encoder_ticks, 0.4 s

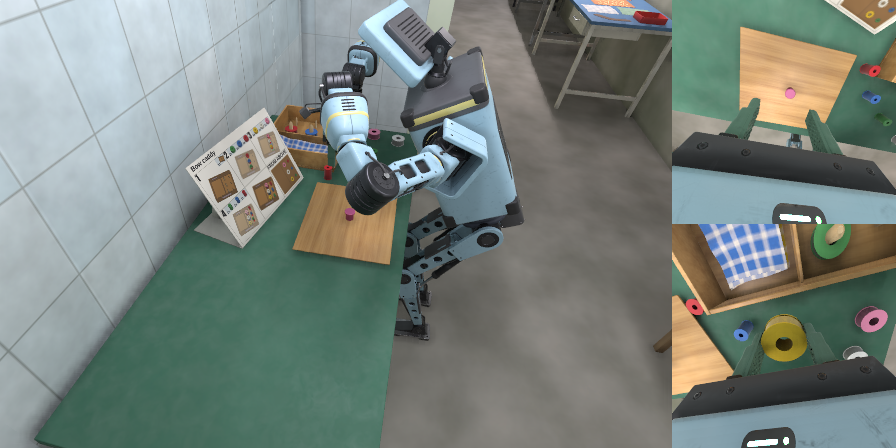R joints 142 39 -106 123 105 -79 80, 407 -144 145, -2 2 -100, -1 -100 -2, 54. L joints 140 62 -77 122 115 -111 66, 382 286 283, 0 1 -100, 1 -100 -1, 65. Torso joints 372. Base. Camera 182 1233 912, 14 -72 -68, -97 -22 3
3669,2495,838,3445,3247,1152,2958,54,3638,2752,1174,3433,3359,790,2801,65,372,0,0,2048

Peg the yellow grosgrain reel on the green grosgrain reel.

3671,2561,818,3336,3245,1114,2788,49,3637,2752,1173,3433,3359,790,2801,65,373,0,0,2048
